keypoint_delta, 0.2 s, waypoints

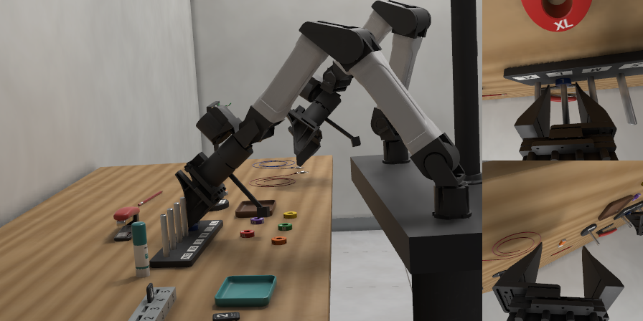R 130 335 2079, -70 65 -31, -11 -52 -84, 75. L -125 383 1642, -73 66 18, -24 0 -97, 47. Camera 1216, -1 16 99, 100 7 0

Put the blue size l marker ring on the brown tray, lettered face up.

L496504501501501501501501501
